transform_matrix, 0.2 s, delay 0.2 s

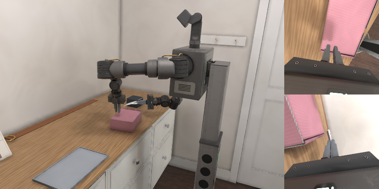R 474 -151 134, 92 39 -10, 11 1 99, 0. L 517 91 136, 4 -21 -98, -99 -16 0, 12. Base. Camera -240 1421 708, 38 -88 -28, -91 -41 4
right matrix: -0.386 0.107 0.916 0.474 0.922 0.010 0.387 -0.151 0.032 0.994 -0.103 0.134; gripper: 0.000
left matrix: 0.156 -0.987 0.036 0.517 -0.965 -0.160 -0.207 0.091 0.210 -0.002 -0.978 0.136; gripper: 0.012
base: 0.000 0.000 0.000

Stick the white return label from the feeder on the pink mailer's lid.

right matrix: -0.419 0.106 0.902 0.452 0.907 0.015 0.420 -0.063 0.031 0.994 -0.102 0.133
left matrix: 0.156 -0.987 0.035 0.517 -0.965 -0.160 -0.207 0.091 0.210 -0.002 -0.978 0.136
